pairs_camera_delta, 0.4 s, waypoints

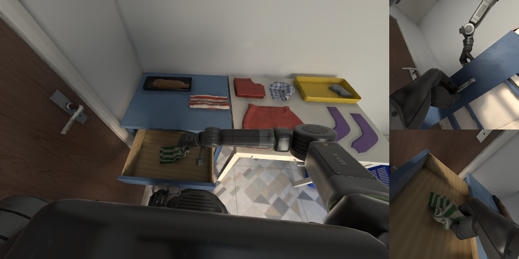R -45 97 682, -6 45 89, -94 -32 9, 0, tips 15 43 122, 18 58 125, 4 58 125, -13 53 122, -28 55 109. L -137 303 620, 6 -50 86, -5 86 50, 0, tips 16 -41 124, 22 -51 125, 4 -49 125, -12 -50 122, -27 -53 108. Base. Head 5 55. Camera 1375, 0 -55 -84

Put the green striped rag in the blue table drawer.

R: position x=+27 y=+5 z=+17 rotation rx=-0.8 ry=+0.5 rz=-6.2 grip=-1 thumb thumb_x=+5 thumb_y=+27 thumb_z=-14 index index_x=+1 index_y=-18 index_z=-8 middle middle_x=+1 middle_y=-9 middle_z=-4 ring ring_x=+0 ring_y=+1 ring_z=+0 little little_x=+0 little_y=+0 little_z=+0 | L: position x=+1 y=+1 z=-2 rotation rx=+0.0 ry=+0.5 rz=-0.4 thumb thumb_x=+2 thumb_y=-28 thumb_z=-13 index index_x=-3 index_y=+16 index_z=-7 middle middle_x=+0 middle_y=+1 middle_z=+0 ring ring_x=+2 ring_y=+9 ring_z=-5 little little_x=+1 little_y=+5 little_z=-2 | base forward=+0 left=+0 turn_left=+0.0
